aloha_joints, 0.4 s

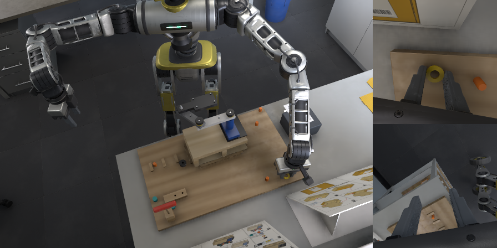R joints 107 67 -93 97 -82 102 120, 431 -366 303, 0 0 -100, -100 0 0, 44. L joints 77 41 -103 46 98 -68 15, 551 400 43, 1 0 -100, 18 -98 0, 27. Torso joints 440. Base. Camera 980 135 1109, -53 -10 -84, -3 99 -10
[1.345, 0.715, -1.789, 0.803, 1.707, -1.182, 0.257, 0.25, 1.860, 1.177, -1.619, 1.688, -1.432, 1.776, 2.089, 0.40, 0.440, 0.000, 0.000, 0.000]

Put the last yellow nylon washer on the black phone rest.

[1.483, 0.837, -1.784, 1.120, 1.643, -1.284, 0.357, 0.22, 1.860, 1.178, -1.619, 1.689, -1.432, 1.776, 2.089, 0.40, 0.440, 0.000, 0.000, 0.000]
